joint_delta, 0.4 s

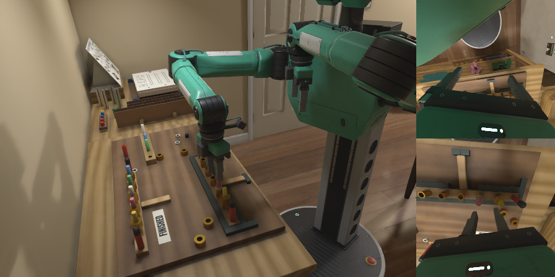R joints 98 28 -97 99 -84 85 -102, 578 -82 151, 1 0 -100, 13 99 0, 38. L joints 113 7 -76 129 119 -88 82, 246 -38 294, -1 0 -100, 67 74 -1, 110. Torso joints 623. Base. Camera 1007 483 678, -51 -70 -50, -78 62 -8

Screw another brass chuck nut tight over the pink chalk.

R451396491321476480365508 L501499500500500500501500 B500500500
